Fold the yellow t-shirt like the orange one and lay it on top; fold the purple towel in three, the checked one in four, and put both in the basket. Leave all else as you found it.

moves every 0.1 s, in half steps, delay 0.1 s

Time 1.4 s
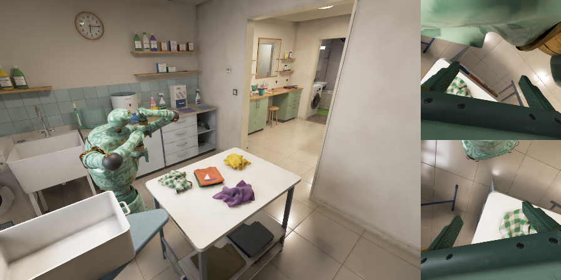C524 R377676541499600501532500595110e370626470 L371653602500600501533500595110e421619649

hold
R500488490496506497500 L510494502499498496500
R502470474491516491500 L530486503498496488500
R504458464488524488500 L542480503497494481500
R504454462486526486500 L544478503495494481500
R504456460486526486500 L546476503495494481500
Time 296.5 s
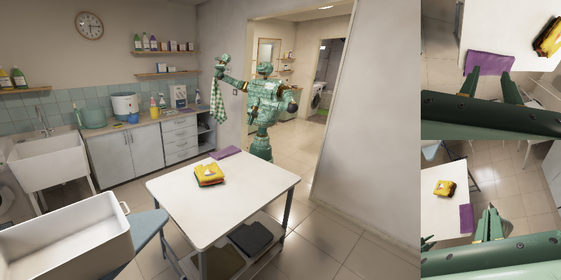C524 R512548740448574457436500577002e528552819 L585643654468591474430458442039e664599633

B500507491
B500503497
B500505500
B500510501
B500517500
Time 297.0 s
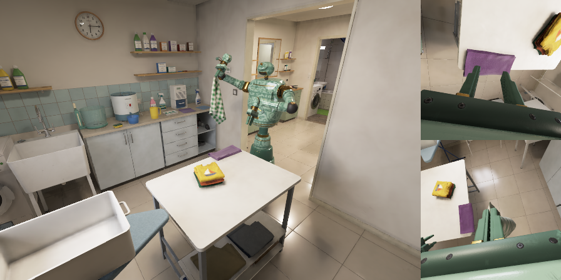C524 R513548741448574458438500578002e532552819 L584642653467591474429458444039e663599630

B500523500
B501529500
B501534500
B500539500
B500544500
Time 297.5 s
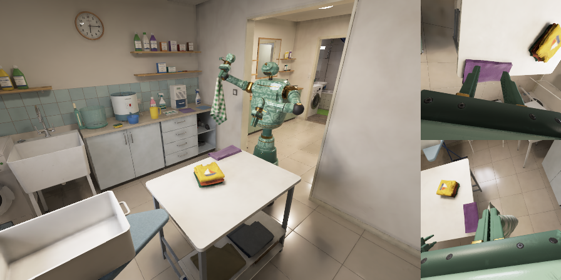C524 R522548730448574458438500578002e540552809 L593643642467591474429458444039e671599619

B500549500
B500552500
B500556500
B501559500
B501560500
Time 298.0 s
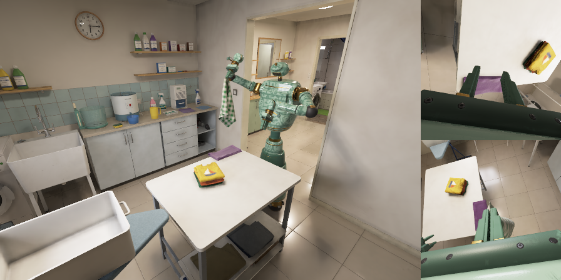C524 R539548709448574458438500578002e556552789 L610642620467591474429458444039e687599599

B501561500
B500562500
B500563500
B500561500
B501560500
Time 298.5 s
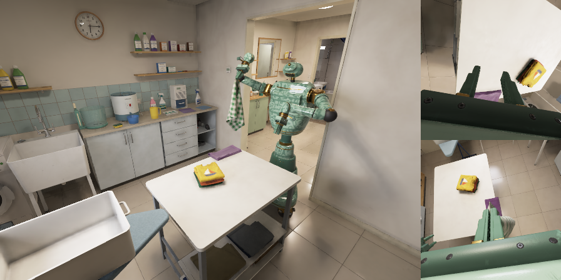C524 R559548683448574458438500578002e576552763 L630642595467591474429458444039e706599574

B501558500
B501556500
B500552500
B500549500
B500545500
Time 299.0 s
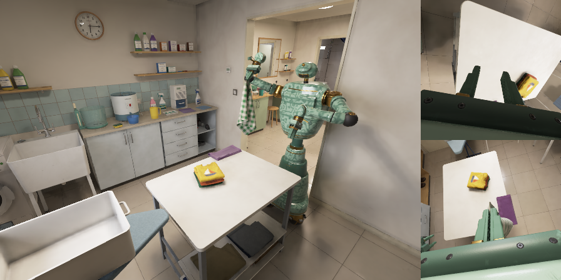C524 R576548661447574458438500578002e594552740 L646643573467591474429458444039e725599550

B500540500
B500535500
B501530500
B501524500
B500517500
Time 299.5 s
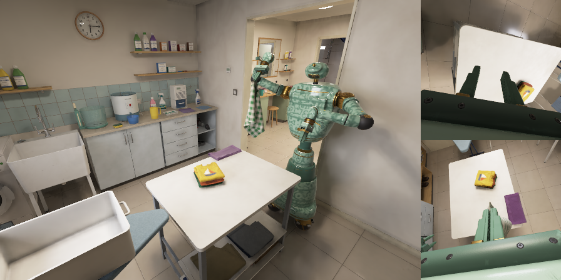C524 R589548645447574458438500578002e607552724 L660643557467591474429458444039e737599534

B500511500
hold
hold
hold
hold
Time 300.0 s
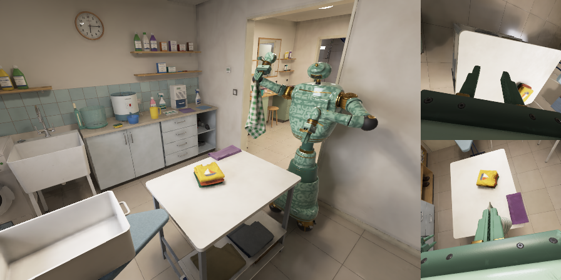C524 R591548642447574458438500578002e610552720 L662643554467591474429458444039e740599530

hold
hold
hold
hold
hold
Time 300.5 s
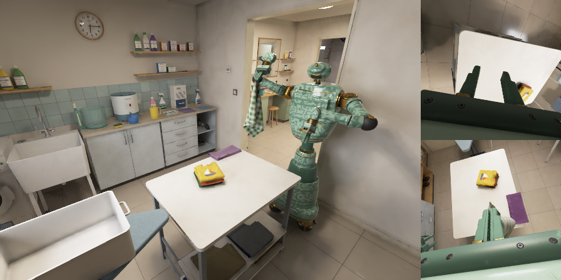C524 R591548642448574458438500578002e610552720 L662643554467591474429458444039e740599530

hold
hold
hold
hold
hold
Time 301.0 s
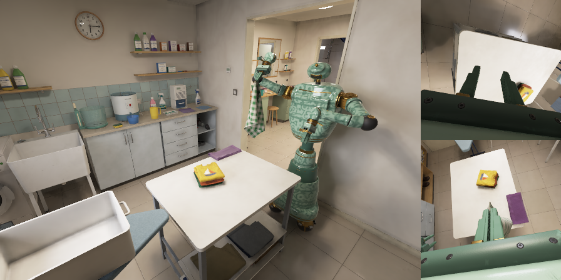C524 R591548642448574458438500578002e610552720 L662643554467591474429458444039e740599530

hold
hold
hold
hold
hold
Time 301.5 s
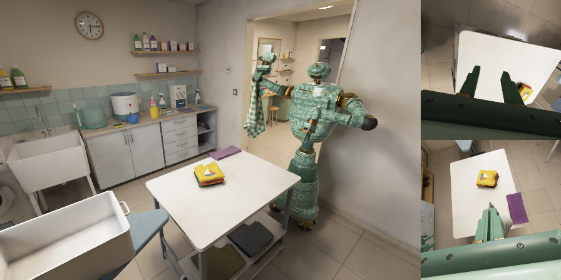C524 R591548642448574458438500578002e610552720 L662643554467591474429458444039e740599530

hold
hold
hold
hold
hold
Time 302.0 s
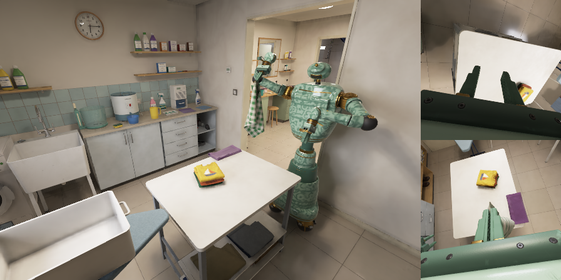C524 R591548642448574458438500578002e610552720 L662643554467591474429458444039e740599530

hold
hold
hold
hold
hold
hold
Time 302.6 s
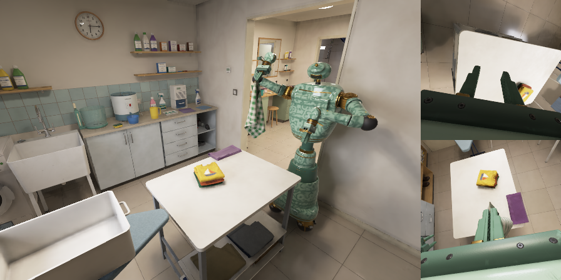C524 R591548642448574458438500578002e610552720 L662643554467591474429458444039e740599530

hold
hold
hold
hold
hold
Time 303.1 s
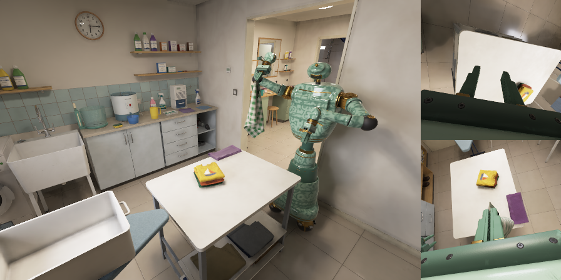C524 R591548642448574458438500578002e610552720 L662643554467591474429458444039e740599530

hold
hold
hold
R502500488500490500500 L494500499509502506503
R504502476500478500500 L488502496520504511504
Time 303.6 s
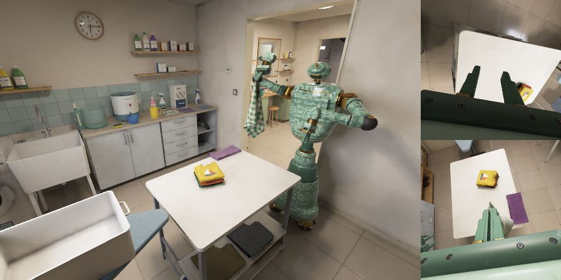C524 R591548642448574458438500578002e610552720 L662643554467591474429458444039e740599530

R505502470500472500500 L487504494524504512500
R505502470500472500500 L487504494524504514500
R504502472500474500500 L485502496524504514500
R504502472498472500500 L485500494524504514503
R504500472498472500500 L485500496524504514500
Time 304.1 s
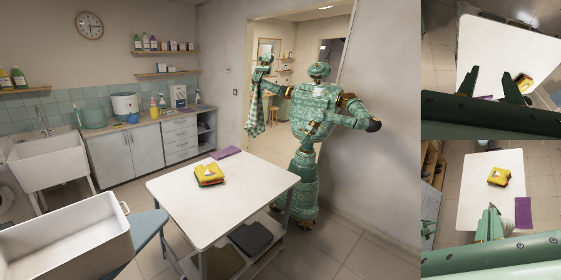C524 R592548635458575448422500563002e607556716 L658644553457590494431463438043e748603530

R502502472500472500500 L487502494524504514500
R504502472500472500500 L487502494524504514500
R506502473500472500500 L487500494524502514500
R506502473500474500500 L486500496524502514500
R506502473500474500500 L486500496524504512504
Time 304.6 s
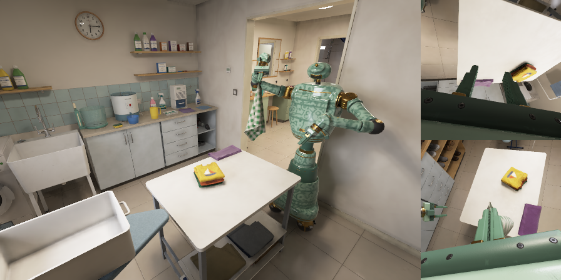C524 R592549628471574440410500543002e605560710 L654644552448584513433469433046e753606531

R504502472498472502500 L487500494524504512500
R504502474498472500500 L487500494524504514500
R506502475500472500500 L486500496524504514500
R508500473500472500500 L486500496524502514503
R508502473500474500500 L489500494524502514500
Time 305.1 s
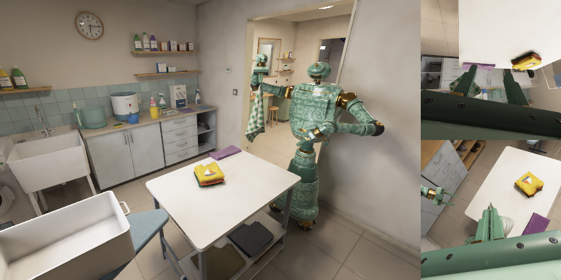C524 R593550621487574434402500520002e603563704 L651644550440573533434477429050e755610532

R506502473500474500500 L489500492524504514500
R506502475500472502500 L487498494524504514500
R506502475500472502500 L486500496524504512500
R508502475500472500500 L489500494524504512500
R508502475500474500500 L489498494524504514504
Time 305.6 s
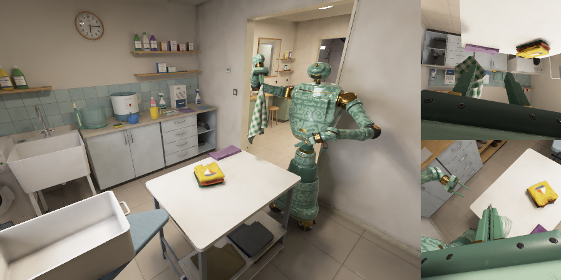C524 R595550613505574433400500492002e603564695 L646644548433554550434486427053e754616535

R508502475500474500500 L489498494524502514500
R508502475500472500500 L489498494524502512504
R508500475500472500500 L489500494524504512500
R506500477500474500500 L487498494522504512500
R508502477500474500500e512496449 L487498494524502512500
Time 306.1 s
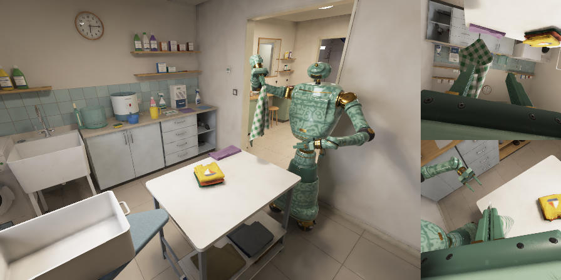C524 R597551606522574437405500468002e605563685 L643643547429533563432494427059e749623539

R507502479500474500500e514500448 L491498494522502512500e468528523
R504502485500484500500 L494500497515502508500
R503500494
hold
hold
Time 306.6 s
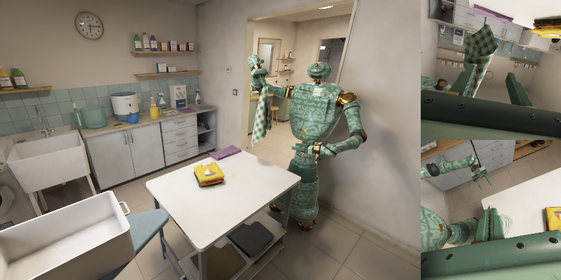C524 R598552602532574441412500452002e607562676 L641643545429517568431500428059e743628543

hold
hold
L502500498
hold
hold
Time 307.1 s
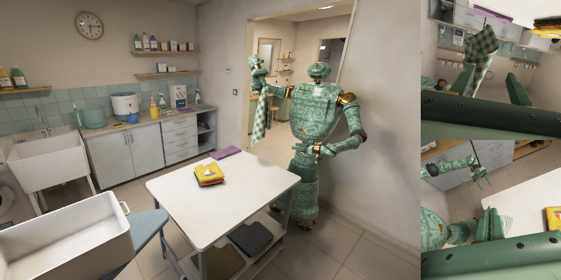C524 R598552602532574441412500453002e607562676 L641643545429517568431500428059e743628543

hold
hold
hold
hold
hold
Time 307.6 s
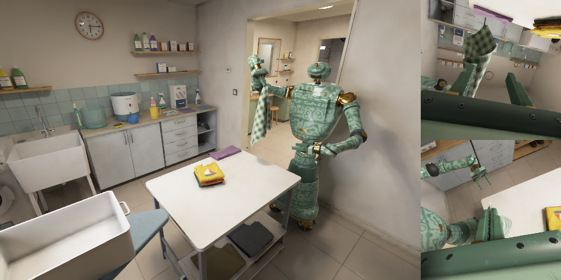C524 R598552602532574441412500453002e607562676 L641643545429517568431500427059e743628543

hold
hold
hold
hold
hold
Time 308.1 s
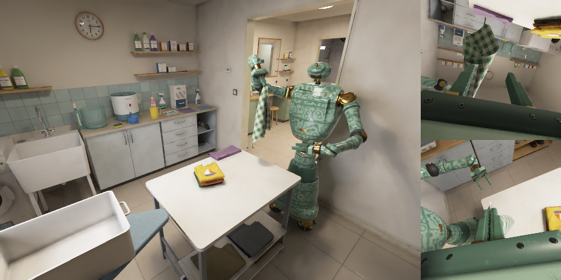C524 R598552602532574441412500453002e607562676 L641643545429517568431500427059e743628543

hold
hold
hold
hold
hold
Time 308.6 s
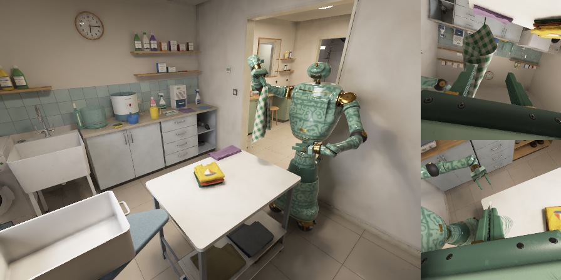C524 R598552602532574441412500453002e607562676 L641643545429517568431500428059e743628543

hold
hold
hold
hold
hold
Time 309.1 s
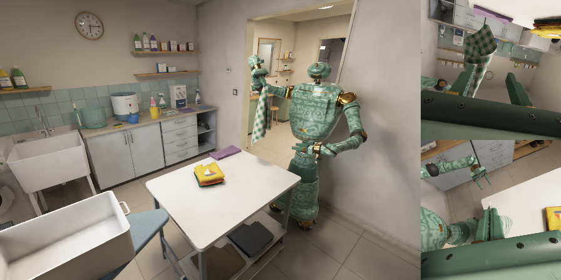C524 R598552602532574441412500453002e607562676 L641643545429517568431500427059e743628543

hold
hold
hold
R517498497500494500500 L507490507498506500500
R532498491498488500500 L512480514498512498500
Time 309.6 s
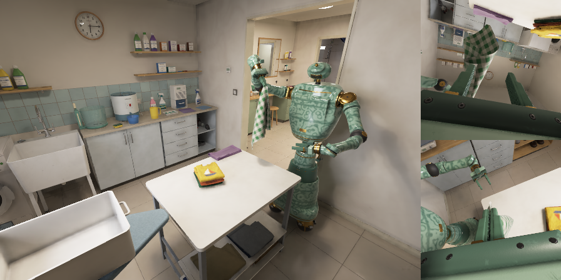C524 R598552602532574441412500453002e607562676 L641643545429517568431500428059e743628543

R543498486498486500500 L514474516498514498500e498496498
R543498486498486500500 L516474517496514497500e496500499
R540500488500486498500 L516476517496514497500e496498499
R540500488500486498500 L514476516496512499500
R540500488498486498500 L514476516498512500500
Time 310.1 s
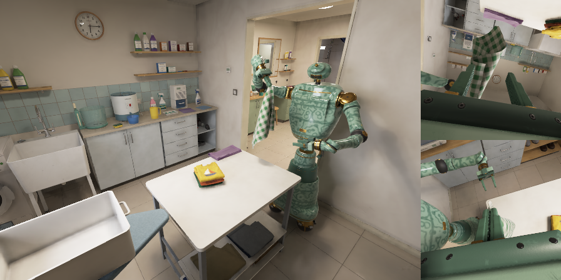C524 R607551599539573444418500443002e608563673 L644637549437521575423500436059e742627542

R540498488498488500500 L516476517496514497500
R540498488498486500500 L516476517496514497500
R542500488498486500500 L516476517496514497500
R540500488498486498500 L516476517498514498500
R540498488500488498500 L514474516498514500500
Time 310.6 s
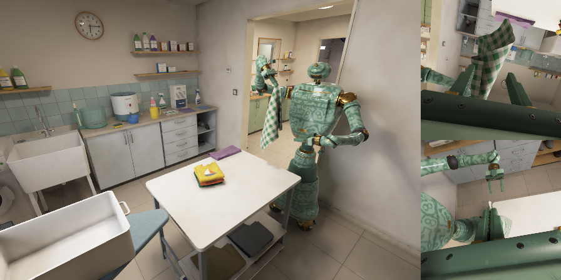C524 R617552595546572448425500434002e609564669 L648632553447524581416499445059e742623540

R540498490500488498500 L514476516496514499500
R540498490498486500500 L516476515496514497500
R540500488498486500500 L516476517496514497500
R540500488498488500500 L516476517498514498500
R540500488500488498500 L516476517498514498500
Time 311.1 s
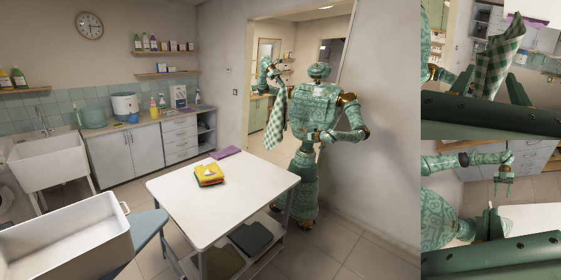C524 R627551592552572453433500425002e612565665 L652626557457528586410499456059e741620538

R540498488500486498500e517506470 L516476515496514497497
R540498488498486498500e517508468 L516474517496514499500e488494500
R538500490498488500500 L514476516498514500500e485504506
R523500496 L508484511e487506506
R508498499500496500500
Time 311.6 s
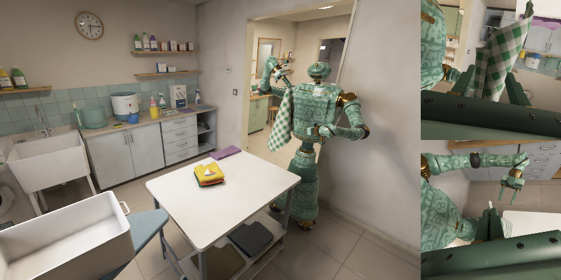C524 R638552589558571459442500418002e615566658 L656620561469530590406500467056e738617537

hold
hold
hold
hold
hold
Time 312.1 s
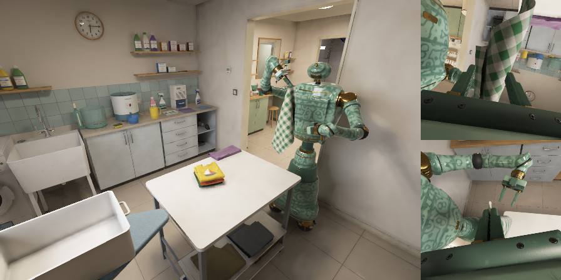C524 R639551588558571460444500417002e616566657 L656619561470531590405500468056e738618538

hold
hold
hold
hold
hold
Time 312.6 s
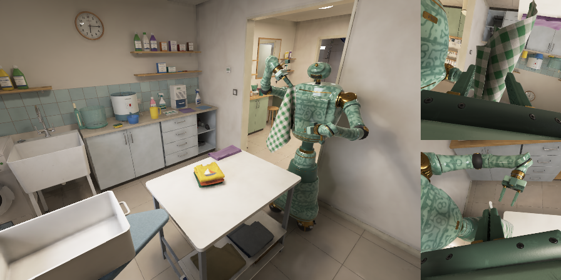C524 R639551588558571460443500418002e616566657 L656619561470531590405500468056e738618538

hold
hold
hold
hold
hold
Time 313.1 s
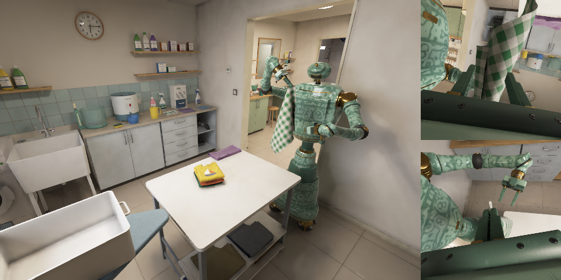C524 R639551588558571460443500418002e616566657 L656619561470531590405500468056e738618538

hold
hold
hold
hold
hold
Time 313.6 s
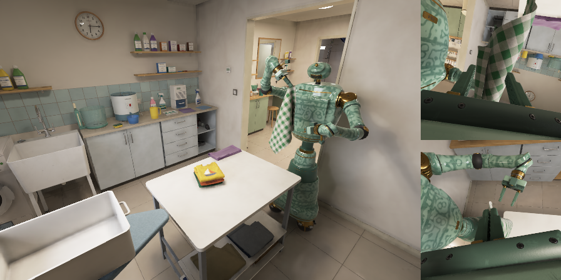C524 R639551588558571460443500418002e616566657 L656619561470531590405500468056e738618538

hold
hold
hold
hold
hold
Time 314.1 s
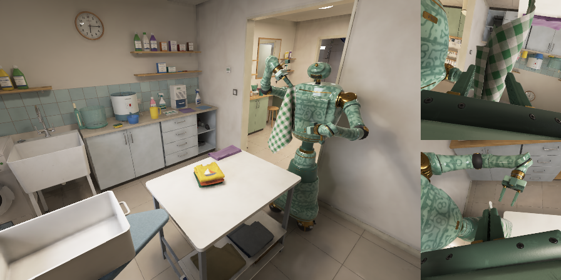C524 R639551588558571460443500418002e616566657 L656619561470531590405500468056e738618538

hold
hold
hold
hold
hold
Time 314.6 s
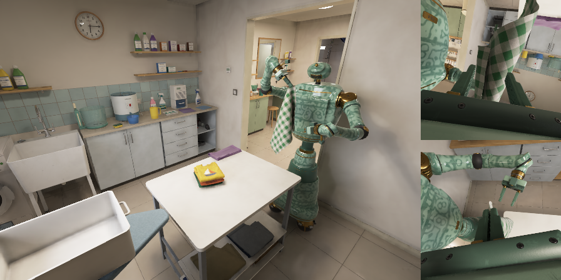C524 R639551588558571460443500418002e616566657 L656619561470531590405500468056e738618538

hold
hold
hold
hold
hold
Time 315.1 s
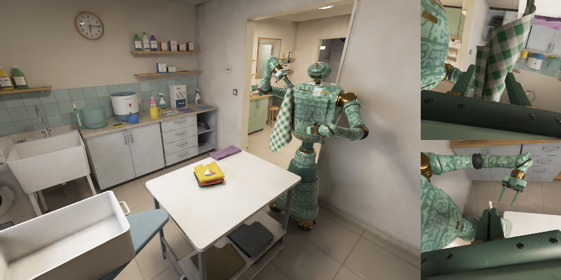C524 R639551588558571460443500418002e616566657 L656619561470531590405500468056e738618538

hold
hold
hold
hold
hold
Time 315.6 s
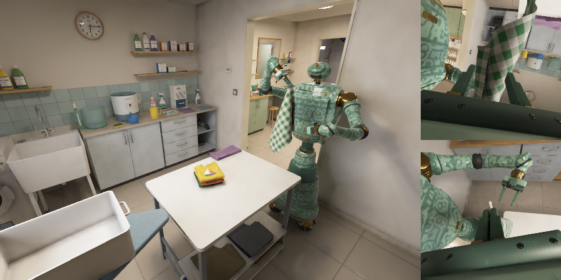C524 R639551588558571460443500418002e616566657 L656619561470531590405500468056e738618538

hold
hold
hold
hold
L496510514
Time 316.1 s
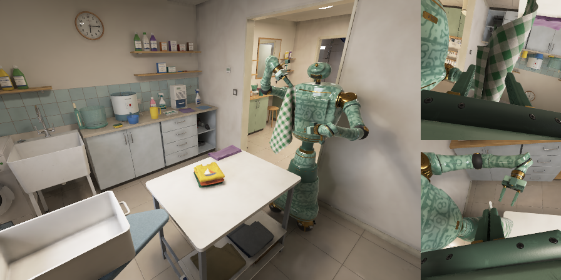C524 R639551588558571460443500418002e616566657 L656619561470531590405500468056e738618538

L490518527
L487524534
L487522532
L489524533
L489520531
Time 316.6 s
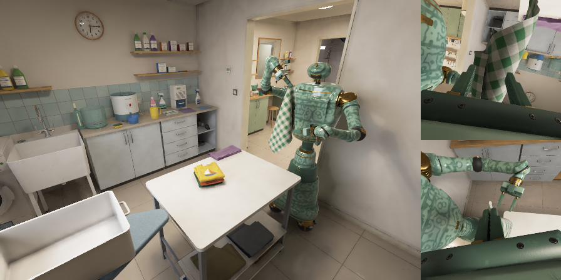C524 R639551588558571460443500418002e616566657 L653624568470530590405500468056e737622540

L493512519
L497504508
hold
hold
hold
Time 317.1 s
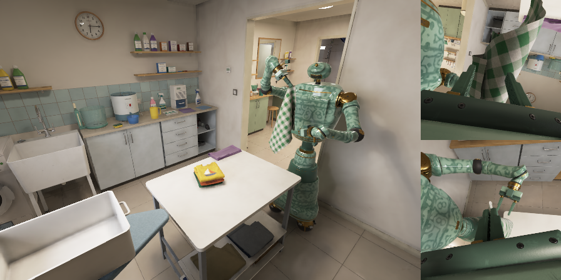C524 R639551588558571460443500418002e616566657 L652627571470530590405500468056e736624542

hold
hold
L502498502
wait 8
L509504518
L519512535
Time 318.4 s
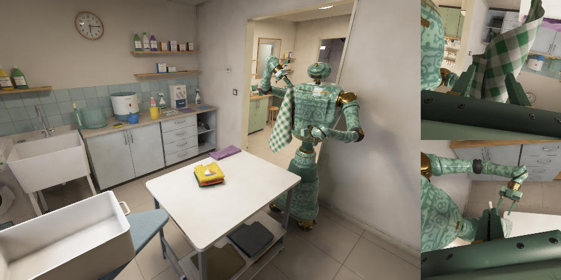C524 R639551588558571460443500418002e616566657 L652626571470531590405500468056e736624542

L525516544
L524512542
L513508532
L500504524
L495500521
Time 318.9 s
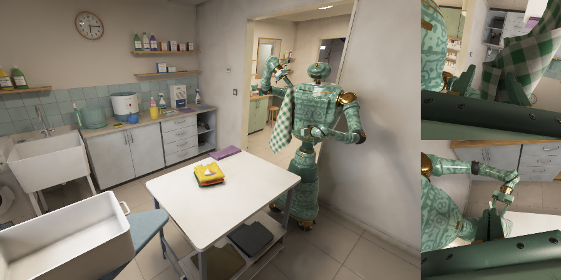C524 R639551588558571460443500418002e616566657 L657630581470531590405500468056e742629544

L493498519
L495498519
L495498519
L495498519
L493498519
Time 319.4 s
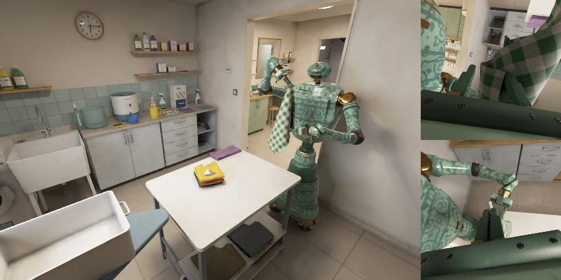C524 R639551588558571460443500418002e616566657 L655630586470531590405500469056e741631546

L493500519
L495500517
L498500512
hold
hold
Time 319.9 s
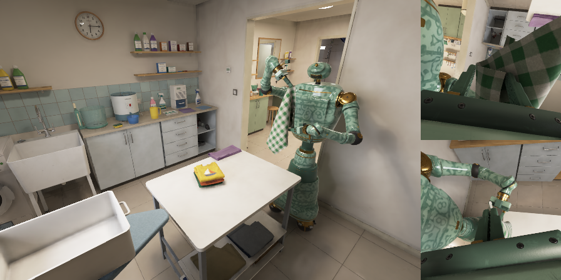C524 R639551588558571460443500418002e616566657 L654630590470531590405500469056e739632547

hold
hold
hold
hold
hold
